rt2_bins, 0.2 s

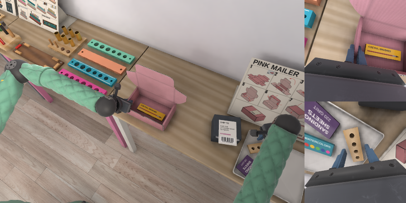R 1017 -560 37, 0 0 -100, 66 75 0, 55. L 806 64 52, 63 12 -76, 18 -98 -1, 9. Base. Camera 502 -427 959, 36 37 -86, 64 -76 -7

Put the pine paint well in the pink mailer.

0 128 128 120 128 128 128 126 128 128 128 128 128 128 240 128 128 128
